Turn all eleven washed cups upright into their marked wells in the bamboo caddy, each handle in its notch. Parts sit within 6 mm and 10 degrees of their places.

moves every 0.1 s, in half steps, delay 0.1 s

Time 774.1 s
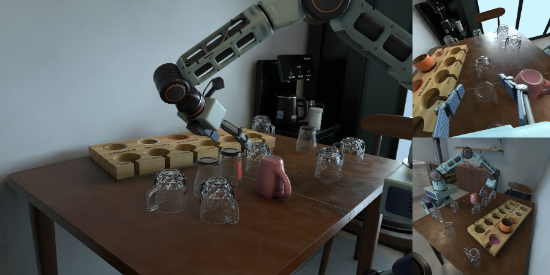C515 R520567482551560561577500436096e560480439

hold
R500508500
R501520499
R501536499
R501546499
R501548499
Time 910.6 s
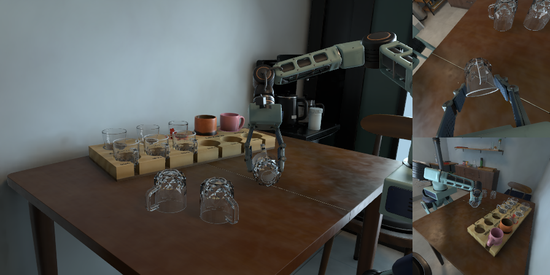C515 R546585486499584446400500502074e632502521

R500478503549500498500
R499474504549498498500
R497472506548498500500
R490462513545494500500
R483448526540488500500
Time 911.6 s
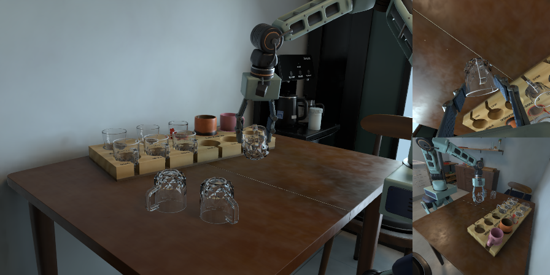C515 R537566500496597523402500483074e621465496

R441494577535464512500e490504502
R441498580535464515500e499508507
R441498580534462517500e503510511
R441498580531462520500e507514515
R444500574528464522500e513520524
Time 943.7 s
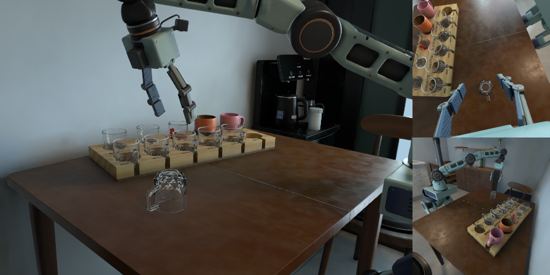C515 R485541442527591532576500435093e552494425

R490588493
R496588496500496500500
R496582496
R497566494
R499544499
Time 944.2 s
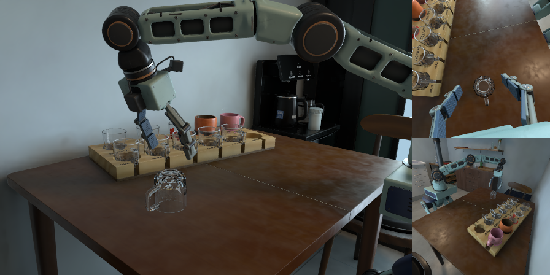C515 R483563441528590533579499438106e552497421

R500524500
R499512499
hold
hold
hold
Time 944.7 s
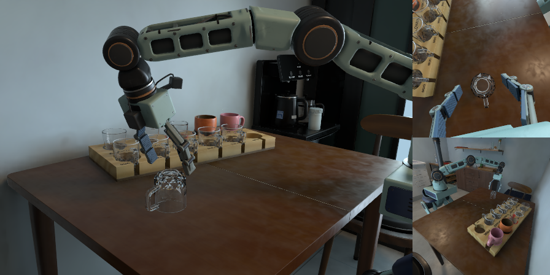C515 R483570440527590533579499438106e551498420

hold
R501508501
R501518501
R500530500
R499542499
R500544500
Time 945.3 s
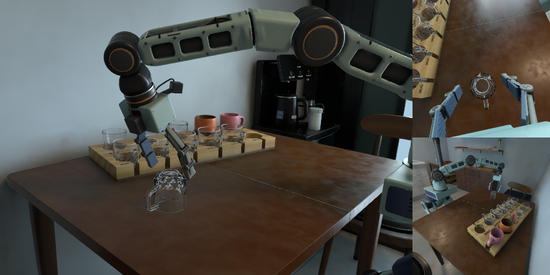C515 R483574441527590533579499438106e551498420

R500538500
R500526500
R500516500500500500460
R500506500500500500460
R500500500500500500460
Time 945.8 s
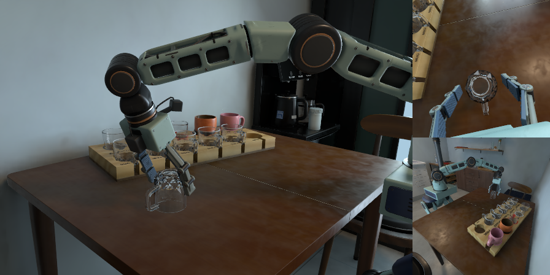C515 R483582441527590533579499438105e550502419

R500500500500498500466
hold
R500500500500500500500
R500498500500500500490
R500490500500500500490
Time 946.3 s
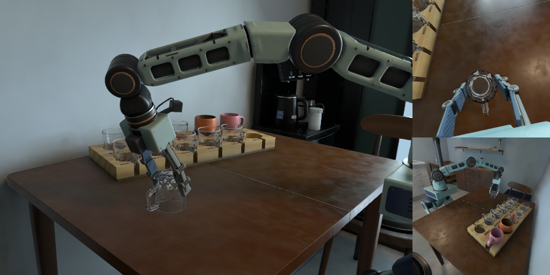C515 R483583441527590534579499439075e550501419

R500478500499500501490
R499460504492498509500
R499446507485494516500e535416504
R497446511476490524500
R496460513471486530500
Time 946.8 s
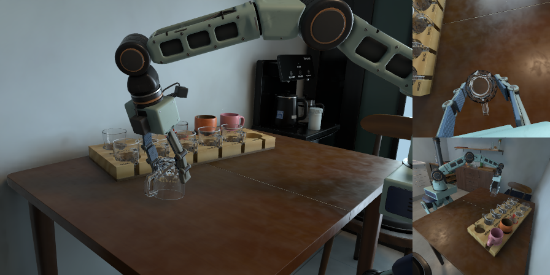C515 R483574442518595527581501441075e554491420

R496478516465484533500
R497490514461482534500
R497498514462482533500
R497496514461482531500
R497496514459480530500
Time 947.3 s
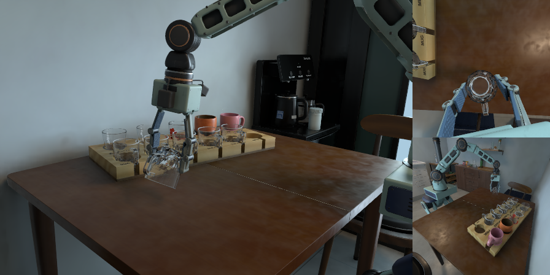C515 R482570445486599493588509453075e570467434

R497498517459480530500
R496498516458478529500
R497498514456476527500
R497498514455476526500
R496498516454476524500e492560599
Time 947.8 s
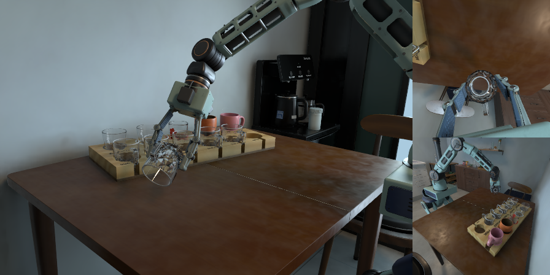C515 R481569449467581452593518467075e577465461

R496506516455474523500
R497518514456474522500
R500530514462478519500
R500538511469484514500
R501536507479490507500
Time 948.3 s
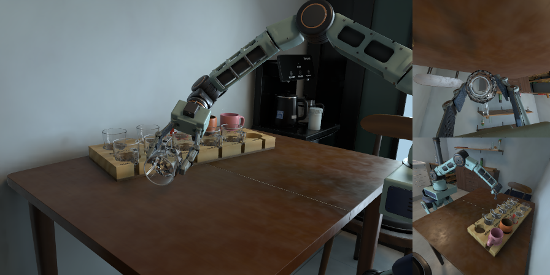C515 R480574453469549419594526479075e572488485

R503528503487494504500
R501514501
R500504500
hold
hold
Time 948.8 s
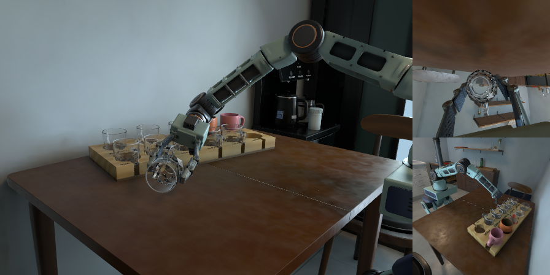C515 R480579454471541414594527481075e570500491

R500506500
R500512500
R500522500
R500528500
R500528500
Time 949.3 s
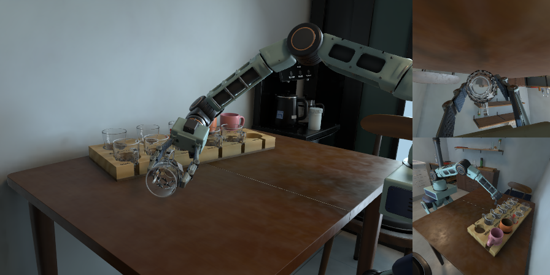C515 R480582454471541414594527481075e569502491

R500524500
R500514500
R500508500500498500510
R500502500500498500506
hold
